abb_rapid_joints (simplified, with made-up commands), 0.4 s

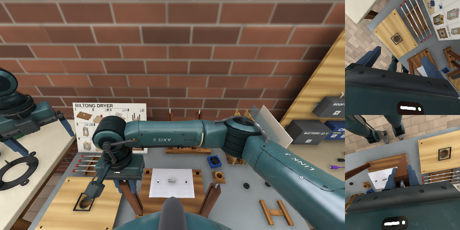R joints 71 -8 -85 91 -100 97 99, 287 134 283, -15 0 -99, 1 100 0, 26. L joints 46 73 -32 112 84 -108 71, 390 389 372, 0 0 -100, 63 -77 0, 110. Torso joints 495. Base. Head 0 40. Camera 114 0 712, 77 0 -64, 0 -100 0
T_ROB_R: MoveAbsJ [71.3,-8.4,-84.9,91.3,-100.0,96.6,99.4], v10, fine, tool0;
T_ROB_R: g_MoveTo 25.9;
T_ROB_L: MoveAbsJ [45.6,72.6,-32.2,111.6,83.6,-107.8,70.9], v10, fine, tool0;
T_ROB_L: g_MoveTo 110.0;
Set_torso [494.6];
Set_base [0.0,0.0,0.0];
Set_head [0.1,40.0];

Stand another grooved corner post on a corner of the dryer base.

T_ROB_R: MoveAbsJ [70.9,-8.2,-85.2,91.4,-100.3,96.3,99.6], v10, fine, tool0;
T_ROB_R: g_MoveTo 11.9;
Set_base [-0.2,-0.1,0.0];
